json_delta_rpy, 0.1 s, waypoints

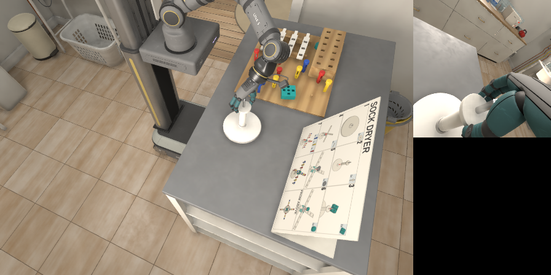R 451 -266 991, 0 0 -100, -65 -76 0, 45, tips 11 10 105, 18 68 105, 4 67 106. Base. Camera 595 -787 1717, -26 43 -87, 91 40 -7

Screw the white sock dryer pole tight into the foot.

{"arm": {"position": {"x": 1.0, "y": -0.3, "z": 1.1}, "rotation": {"roll": 0.0, "pitch": 0.0, "yaw": -10.5}, "grip": 0.38, "thumb": {"thumb_x": 1.0, "thumb_y": 1.0, "thumb_z": 0.0}, "index": {"index_x": 0.0, "index_y": -1.0, "index_z": 0.0}, "middle": {"middle_x": 0.0, "middle_y": -1.0, "middle_z": 0.0}}, "base": {"forward": -0.3, "left": -0.8, "turn_left": 0.0}}
